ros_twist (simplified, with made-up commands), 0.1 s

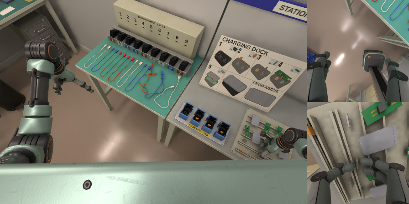R 266 -575 821, 0 0 -100, 71 -70 0, 14, tips 0 -16 129, 12 13 130, -12 17 131. L 506 359 1050, 0 0 -100, 0 -100 0, 126, tips 0 75 145, 12 -74 147, -12 -74 147. Base. Camera 118 -2 1645, 47 -1 -88, -1 -100 0

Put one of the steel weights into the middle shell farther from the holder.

right_twist: {linear: {x: 0.000, y: 0.007, z: 0.004}, angular: {x: 0.00, y: 0.00, z: 0.00}}
right_gripper: {position: 0.013}
right_thumb: {thumb_x: 0.000, thumb_y: 0.000, thumb_z: 0.000}
right_index: {index_x: 0.000, index_y: 0.000, index_z: 0.000}
right_middle: {middle_x: 0.000, middle_y: 0.000, middle_z: 0.000}
left_twist: {linear: {x: 0.000, y: 0.000, z: 0.000}, angular: {x: 0.00, y: 0.00, z: 0.00}}
left_gripper: {position: 0.126}
left_thumb: {thumb_x: 0.000, thumb_y: 0.000, thumb_z: 0.000}
left_index: {index_x: 0.000, index_y: 0.000, index_z: 0.000}
left_middle: {middle_x: 0.000, middle_y: 0.000, middle_z: 0.000}
cmd_vel: {linear: {x: 0.000, y: 0.000}, angular: {z: 0.00}}
